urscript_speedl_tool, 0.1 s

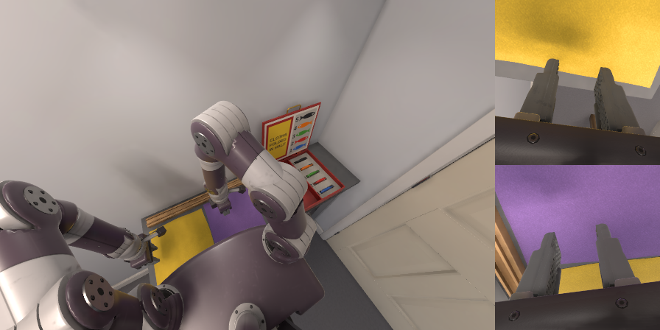R -102 702 284, 1 100 2, 46 1 -89, 38. L -364 725 102, 1 100 0, 47 -1 -88, 38. Base. Camera 796, 0 80 60, 100 0 0

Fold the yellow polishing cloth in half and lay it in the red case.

speedl(in_tool([-0.262, 0.066, 0.039, 0.00, 0.00, 0.00]), a=5) # right
rq_move(153) # right
speedl(in_tool([0.000, 0.000, 0.000, 0.00, 0.00, 0.00]), a=5) # left
rq_move(152) # left
set_base([0.000, 0.000, 0.00])
